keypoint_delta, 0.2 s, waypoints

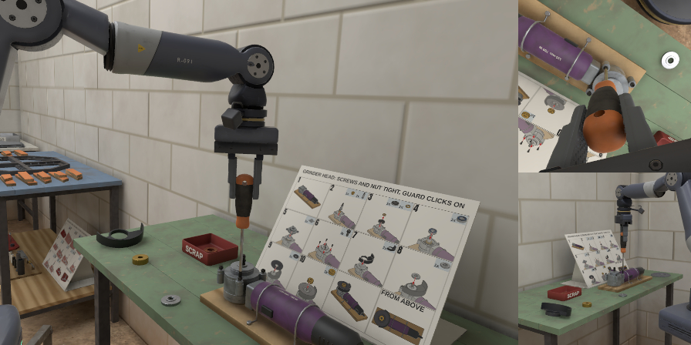R -18 161 704, 1 100 0, -100 1 -2, 31. Camera 411, 1 17 98, 100 -6 0

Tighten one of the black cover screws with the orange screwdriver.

R499502501466499488533499509
